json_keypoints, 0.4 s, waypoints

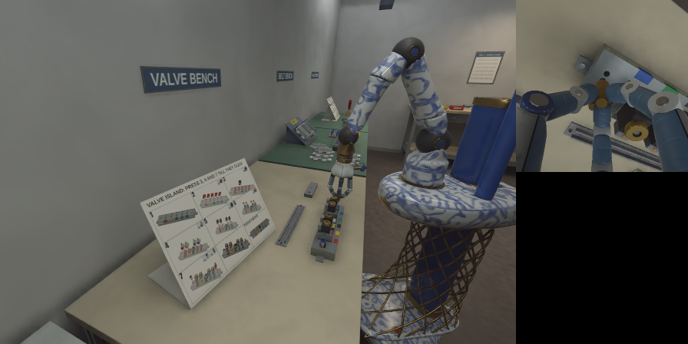R 375 -55 92, 0 -1 -100, 51 86 -1, 9, tips 0 -13 145, 11 6 145, -10 6 145. Base. Camera 834 800 565, -12 -92 -38, -99 13 1
{"arm": {"points": [374.4, -54.5, 212.2, 367.1, -68.1, 92.2, 381.9, -42.8, 92.1], "thumb": [0.0, -13.1, 145.4], "index": [11.3, 6.3, 145.1], "middle": [-10.4, 6.0, 144.9]}, "base": [0.0, 0.0, 0.000]}

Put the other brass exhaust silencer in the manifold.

{"arm": {"points": [372.7, -49.7, 205.7, 368.3, -58.4, 85.7, 378.4, -41.1, 85.8], "thumb": [0.0, -7.3, 143.2], "index": [4.1, 2.3, 140.5], "middle": [-2.9, 1.8, 140.6]}}
